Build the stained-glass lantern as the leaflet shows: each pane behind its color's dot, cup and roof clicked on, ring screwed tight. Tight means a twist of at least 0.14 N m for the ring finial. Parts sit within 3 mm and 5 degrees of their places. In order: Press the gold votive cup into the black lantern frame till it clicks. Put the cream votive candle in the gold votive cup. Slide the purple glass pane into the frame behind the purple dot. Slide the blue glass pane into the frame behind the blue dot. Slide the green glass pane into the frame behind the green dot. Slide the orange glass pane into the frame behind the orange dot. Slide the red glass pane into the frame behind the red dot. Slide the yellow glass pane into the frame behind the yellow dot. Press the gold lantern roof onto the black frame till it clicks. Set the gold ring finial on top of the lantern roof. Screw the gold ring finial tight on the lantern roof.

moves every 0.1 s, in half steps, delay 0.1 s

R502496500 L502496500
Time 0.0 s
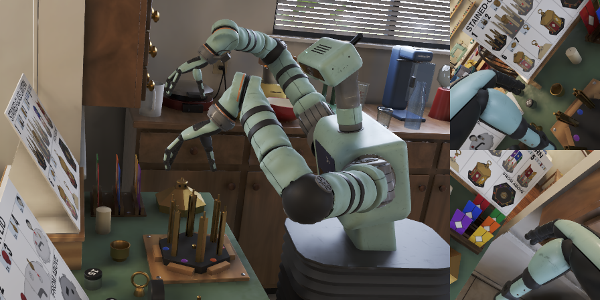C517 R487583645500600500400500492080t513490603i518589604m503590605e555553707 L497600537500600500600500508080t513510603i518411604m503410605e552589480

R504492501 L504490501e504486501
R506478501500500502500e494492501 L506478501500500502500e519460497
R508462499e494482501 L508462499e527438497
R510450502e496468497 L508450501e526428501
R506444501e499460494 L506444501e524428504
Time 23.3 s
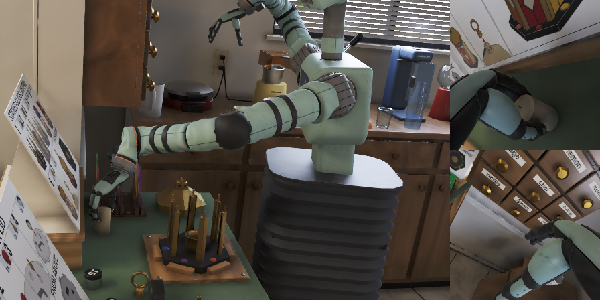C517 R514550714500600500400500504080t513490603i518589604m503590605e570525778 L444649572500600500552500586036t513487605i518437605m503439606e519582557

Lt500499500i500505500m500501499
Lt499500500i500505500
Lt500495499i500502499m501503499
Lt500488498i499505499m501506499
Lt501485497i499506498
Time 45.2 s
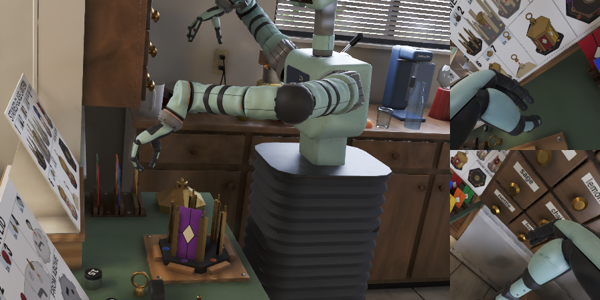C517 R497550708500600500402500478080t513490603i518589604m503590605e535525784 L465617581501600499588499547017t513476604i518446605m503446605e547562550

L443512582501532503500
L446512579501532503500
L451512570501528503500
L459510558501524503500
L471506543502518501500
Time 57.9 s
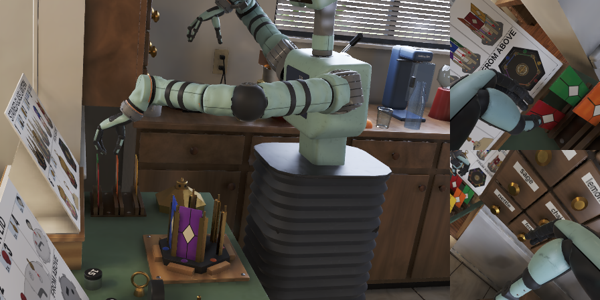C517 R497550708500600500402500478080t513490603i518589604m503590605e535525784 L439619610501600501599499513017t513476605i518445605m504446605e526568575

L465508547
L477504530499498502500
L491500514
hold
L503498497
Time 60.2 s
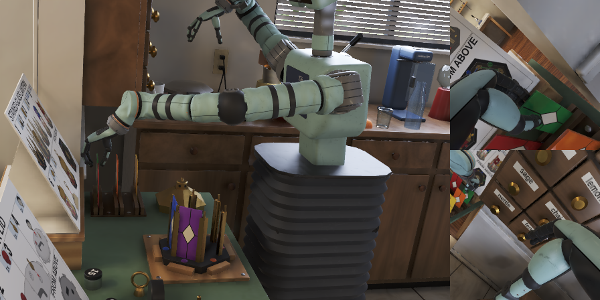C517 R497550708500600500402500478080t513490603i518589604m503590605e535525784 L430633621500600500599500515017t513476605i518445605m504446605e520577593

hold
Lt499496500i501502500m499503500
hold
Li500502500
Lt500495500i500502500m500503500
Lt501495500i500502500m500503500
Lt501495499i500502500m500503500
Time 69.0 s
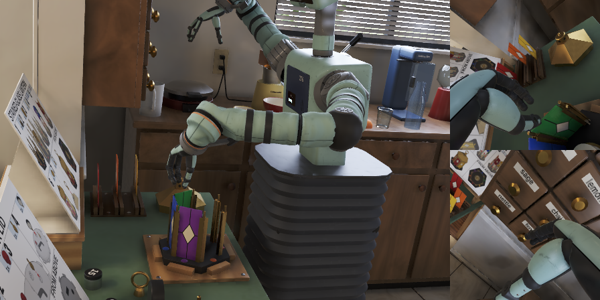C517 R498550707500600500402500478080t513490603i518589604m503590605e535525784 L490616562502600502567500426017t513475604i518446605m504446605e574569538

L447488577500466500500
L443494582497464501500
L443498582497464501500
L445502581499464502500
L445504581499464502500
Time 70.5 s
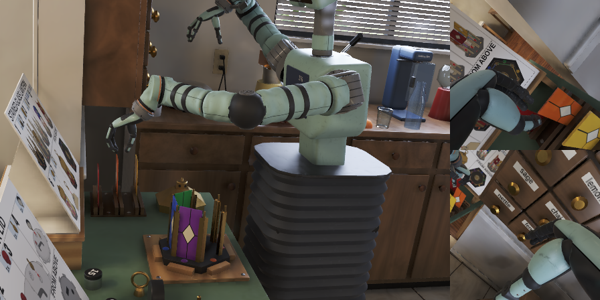C517 R497550708500600500402500478080t513490603i518589604m503590605e535525784 L445621622501600500599499511017t513476604i518446605m504446605e525573578

L494502513
hold
hold
hold
hold
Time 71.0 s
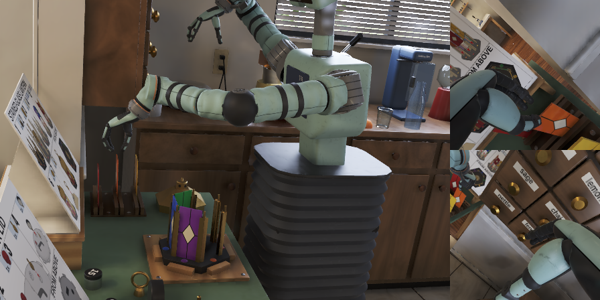C517 R497550708500600500402500478080t513490603i518589604m503590605e535525784 L443622625500600500599500516017t513476604i518446605m504446605e524574581

hold
L503496497
hold
L503498497
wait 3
L504510499
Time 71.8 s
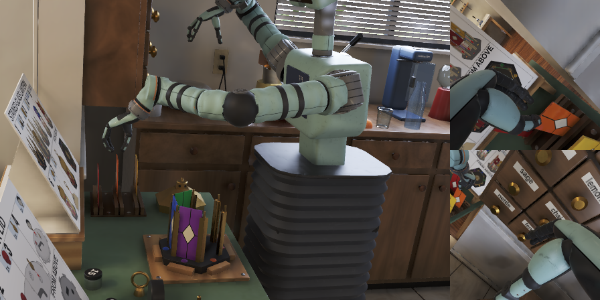C517 R497550708500600500402500478080t513490603i518589604m503590605e535525784 L443622624500600500599500516017t513476604i518446605m504446605e524574580

L504524501
L504534501499500502500
L503538499
L503532499
L504524499
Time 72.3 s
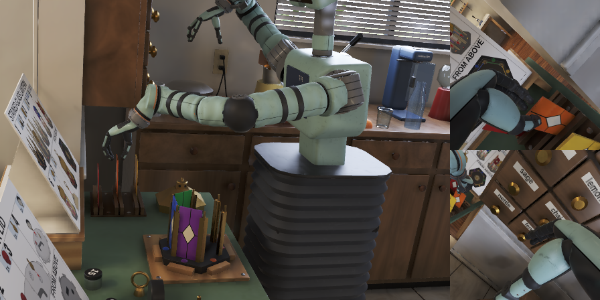C517 R497550708500600500402500478080t513490603i518589604m503590605e535525784 L443631625500600500599500516017t513476604i518446605m504446605e525579581

L503510499
hold
hold
Lt500497500i500502500m500503500
hold
Lt500497500i500502500
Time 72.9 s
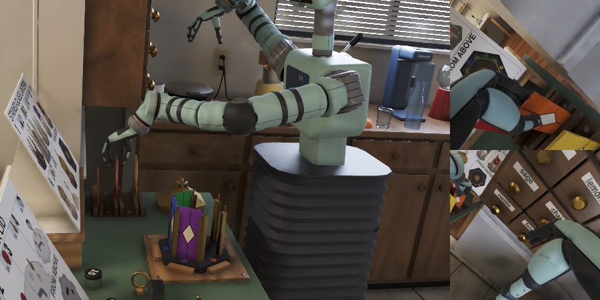C517 R497550708500600500402500478080t513490603i518589604m503590605e535525784 L443633625500600499599500516014t513474604i518447605m504448605e525580582

Lt500496500i500502500m500503500
Lt500496500i500502500m500503500
Lt500495500i500502500m500503500
Lt501495499i500502500m500504499
Lt501494499i500502500m500504499
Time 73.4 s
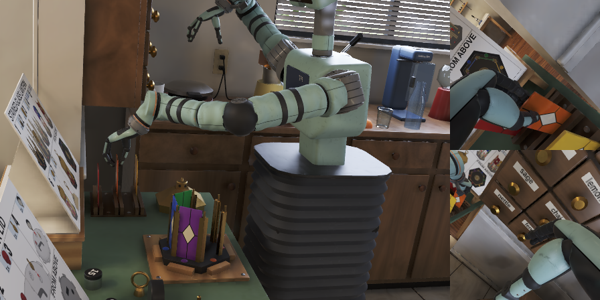C517 R497550708500600500402500478080t513490603i518589604m503590605e535525784 L443633625500600499599500516005t513468604i518450605m504452605e525580582

Li500502500m500504499
Li500503500m500504499
Lt500495499
Lt500493498i500504499m500505498
L503494499t500491497i499505498m500505497
L503480499i499505498
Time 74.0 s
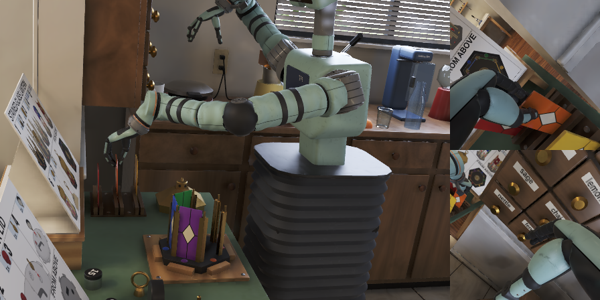C517 R497550708500600500402500478080t513490603i518589604m503590605e535525784 L443633625500600499599500516000t513465604i518453605m503454605e525580582

L503462499i499505498
L504442499
L505426497500502500500e497462490
L510412491500510500500e500452481
L517404480501518498500e509450467
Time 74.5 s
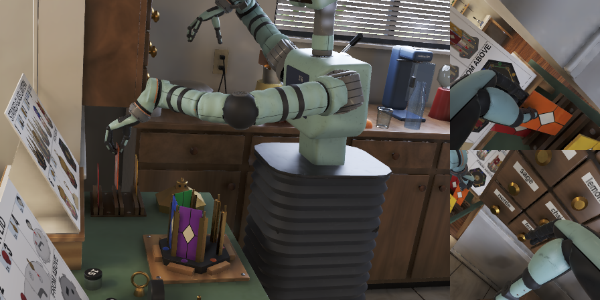C517 R497550708500600500402500478080t513490603i518589604m503590605e535525784 L444622624499600500599501515000t513465604i518453605m503455604e525574580

L529408463501522498500
L543418447500524500500
L554430434500524500500
L559442425501526498500
L562452422501526498500
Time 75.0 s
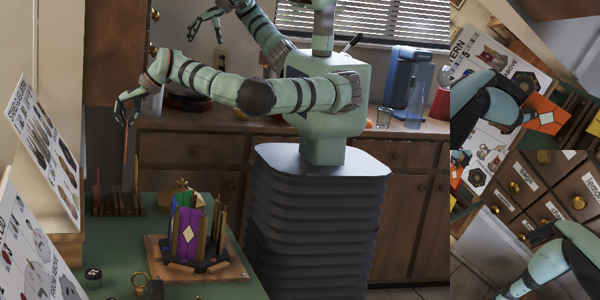C517 R497550708500600500402500478080t513490603i518589604m503590605e535526784 L454598612499600499600501493000t513465604i517453605m503455604e536562560

L565460421501526498500
L566466419501526498500
L566470417501526498500
L567476415501524498500
L567480415501524498500
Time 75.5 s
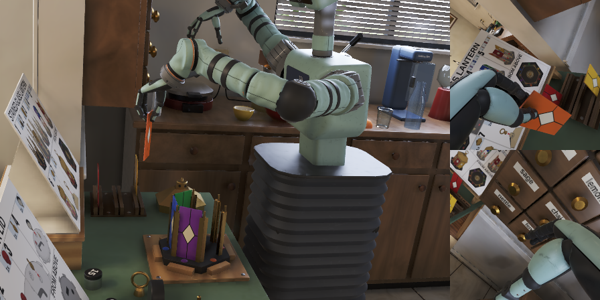C517 R497550708500600500402500478080t513490603i518589604m503590605e535526784 L469589592499600500596501471000t513465604i517453605m503455604e553559546

L569484416499526497500
L569488416499526497500
L569490416501526498500
L567494415501526498500
L567498415501526498500
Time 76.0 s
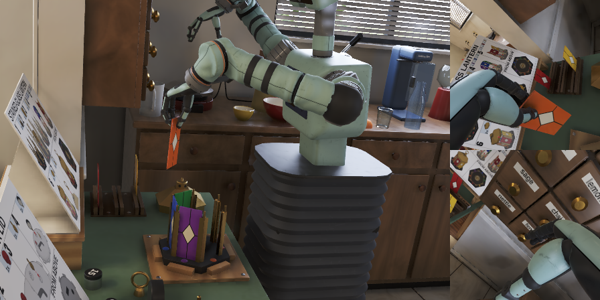C517 R498550707500600500402500478080t513490603i518589604m503590605e535526784 L488585569499600500586501449000t513465604i517453605m503455604e576556537

L569502416501524498500
L569508416501524498500
L566514417499524497500
L559520427498522499500
L550526441500520500500
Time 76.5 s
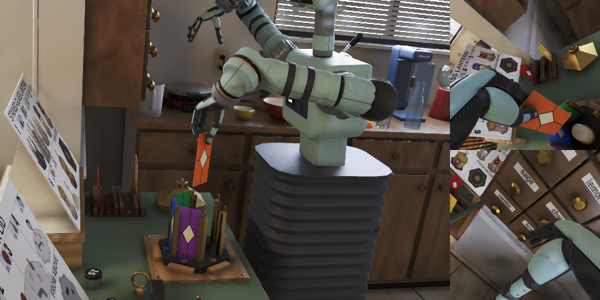C517 R498550707500600500402500478080t513490603i518589604m503590605e535525784 L505587546499600500572501430000t513465604i517453605m503455604e592552536

L534526461499514497500
L517524480499510497500
L508514494
hold
hold
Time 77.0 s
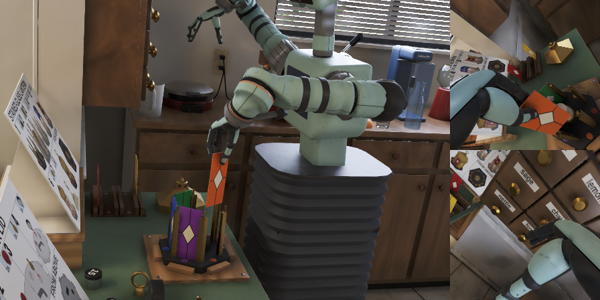C517 R497550707500600500402500478080t513490603i518589604m503590605e535525784 L513594537500600500563501422000t513465604i517453605m503455604e595552536

hold
hold
hold
L501496504
hold
hold
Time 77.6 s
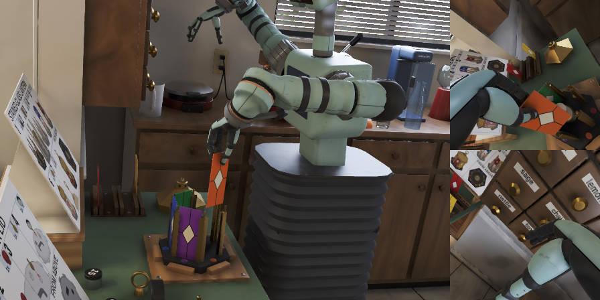C517 R498550707500600500402500478080t513490603i518589604m503590605e535525784 L513594537500600500563500422000t513465604i517453605m503455604e595552536

hold
L503498503500504500500
L501500503501506498500
L501500503501506496500
L502500501501508496500
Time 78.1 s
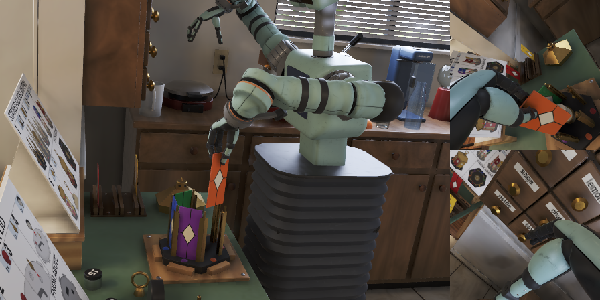C517 R498550707500600500402500478080t513490603i518589604m503590605e535525784 L513594537501600501560500420000t513465604i517453605m503455604e594553536

L502504501501508498500
L503508503501506498500
L503514503
L503520503
L501520503
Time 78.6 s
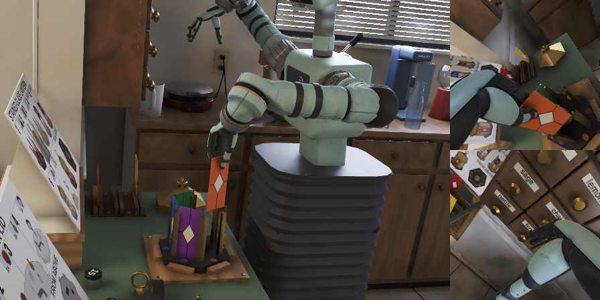C517 R498550707500600500402500478080t513490603i518589604m503590605e535525784 L513598537503600501556500417000t513465604i517453605m503455604e592556535

L501516503
L502514501
L502514501
hold
L503500503
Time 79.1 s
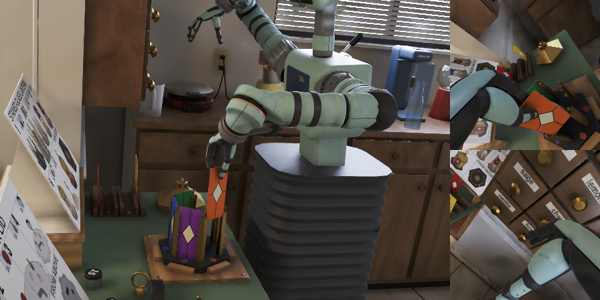C517 R498550707500600500402500478080t513490603i518589604m503590605e535525784 L513603537503600502556500417000t513465604i517453605m503455604e592558535

hold
hold
L501510503
L501526503
L501540503e498514499
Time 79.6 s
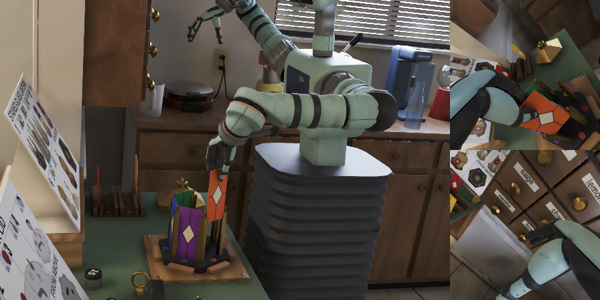C517 R498550707500600500402500478080t513490603i518589604m503590605e535525784 L513604537503600501557500417000t513465604i517453605m503455604e592558535

L502552501e498514499
L502556501502500501500e492524499
Re498500499 L501556503
L504550501
L503544503
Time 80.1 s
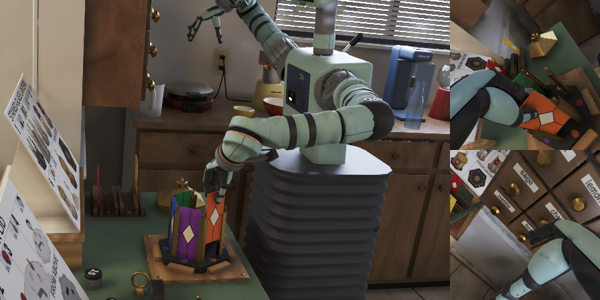C517 R498550707500600500403500478080t513490603i518589604m503590605e535526784 L513621537503600503556501417000t513465604i517453605m503455604e591566535

L499526502
L501520503
L503510503
hold
hold
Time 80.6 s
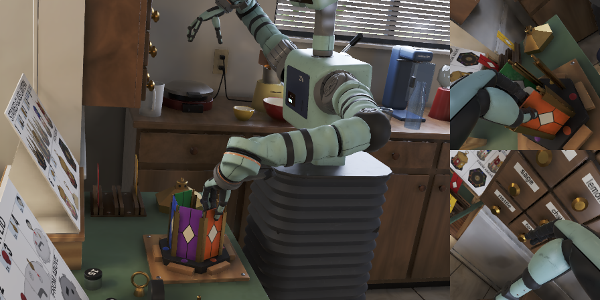C517 R498550707500600500402500478080t513490603i518589604m503590605e535525784 L513628537503600503557501418000t513465604i517453605m503455604e591568535

L502496501
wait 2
Lt500499499i500502499m500501500
Lt500499500i500501500m500501500
Lt500501500i500499500m500499500
Lt500501500i500498500m500498500
Lt500502500i500497500m500497500
L501494503t500503500i500497500m500497500
L501480503t500508500i500493500m500494500
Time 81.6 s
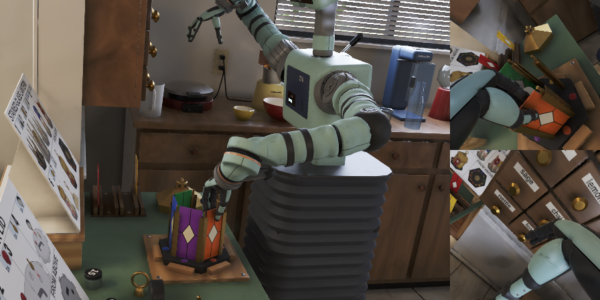C517 R498550707500600500402500478080t513490603i518589604m503590605e535525784 L513627537503600502557500418003t513468604i518451605m503453604e591568535

L501464503i500495501m500494501
L496452507500496500500m500495501
L487446514500490500500
L469454530500482500500
L450470547498476499500
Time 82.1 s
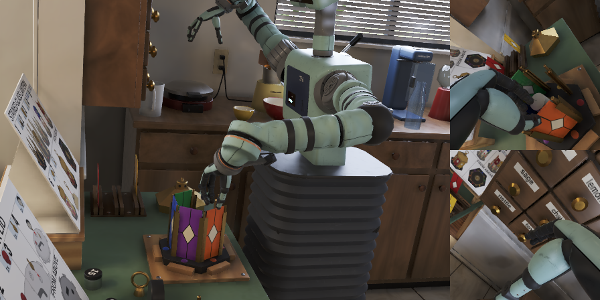C517 R498550707500600500402500478080t513490603i518589604m503590605e535525784 L511617539503600502561500421017t513475604i518445606m503446605e591563535

L434480558497472501500
L425488565499470502500e456508504
L422494569499468502500
L421498570499468502500
L421500570499468502500
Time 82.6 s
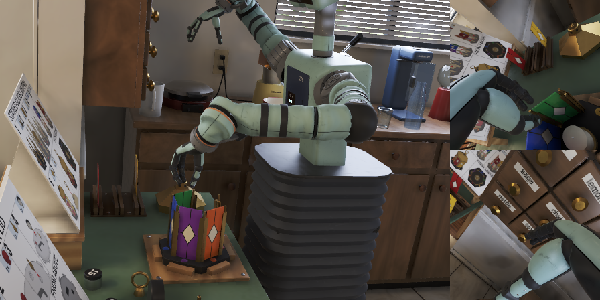C517 R497550707500600500402500478080t513490603i518589604m503590605e534526784 L491614555503600502580499441017t513475604i518445606m503446605e578566537

L422502569497468503500
L422504569497468503500
L422506569499466502500
L422508569499466502500
L422508569497468503500
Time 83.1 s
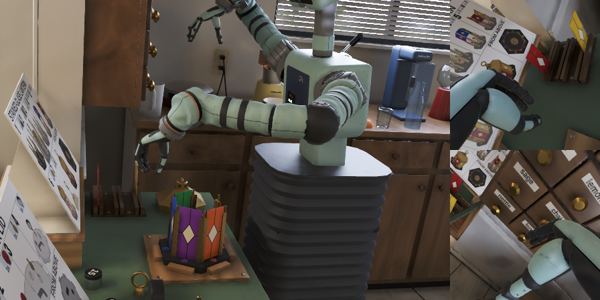C517 R498550707500600500402500478080t513490603i518589604m503590605e535526784 L469616574502600502595498468017t513475604i518445606m503446605e557570544

L422510569497468503500
L422510569499466504500
L422512569497466503500
L424512567497468503500
L433510560499472502500
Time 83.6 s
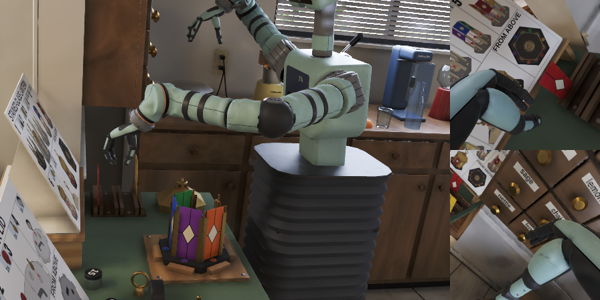C517 R497550708500600500402500478080t513490603i518589604m503590605e535526784 L447619592501600501600499498017t513475604i518445606m503446605e535573562

L445510549499476502500
L461508535497482503500
L476504521497488503500
L490500509
L499498502
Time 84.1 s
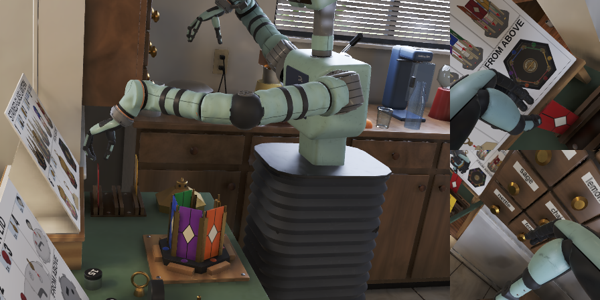C517 R497550708500600500402500478080t513490603i518589604m503590605e535526784 L434622602500600500599500515017t513475604i518445606m503446605e526574576

hold
hold
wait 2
L503498499
L503498497
hold
